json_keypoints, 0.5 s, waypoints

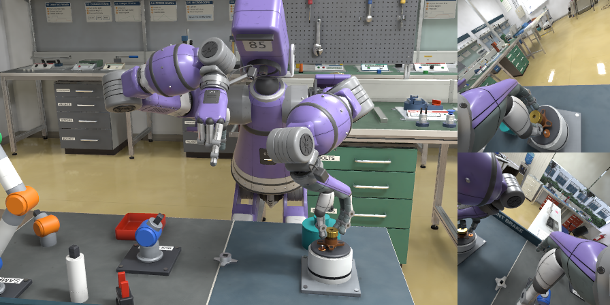R 530 -80 251, 0 0 -100, 100 0 0, 72, tips 15 -12 123, 15 105 124, 6 44 75, -10 40 66. L 593 167 112, 0 0 -100, 67 -75 0, 28, tips 14 -24 125, 24 -68 125, 6 -67 125, -10 -42 57. Base. Camera 1545 90 558, -95 -14 -29, -14 99 -1
{"right": {"points": [529.7, -79.6, 370.8, 483.8, -79.5, 250.8, 575.6, -79.7, 250.8], "thumb": [15.1, -12.3, 123.0], "index": [15.2, 105.4, 123.7], "middle": [5.9, 43.5, 74.8], "ring": [-9.8, 40.4, 66.2]}, "left": {"points": [592.6, 166.3, 231.8, 608.7, 148.5, 111.8, 576.4, 184.7, 111.9], "thumb": [13.6, -23.9, 124.6], "index": [23.7, -67.5, 125.3], "middle": [5.7, -67.2, 125.3], "ring": [-9.9, -41.9, 56.7]}, "base": [0.0, 0.0, 0.000]}

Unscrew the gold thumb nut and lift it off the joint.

{"right": {"points": [529.8, -79.6, 370.8, 483.9, -79.4, 250.8, 575.8, -79.6, 250.8], "thumb": [14.9, -12.0, 123.1], "index": [15.0, 105.7, 124.2], "middle": [6.0, 43.5, 74.7], "ring": [-9.7, 40.7, 66.3]}, "left": {"points": [593.0, 165.2, 230.8, 611.5, 144.0, 110.8, 573.9, 186.2, 110.9], "thumb": [14.6, -20.9, 124.6], "index": [23.6, -72.0, 125.2], "middle": [6.7, -71.8, 125.3], "ring": [-9.9, -39.9, 64.8]}, "base": [-0.1, -0.2, 0.000]}
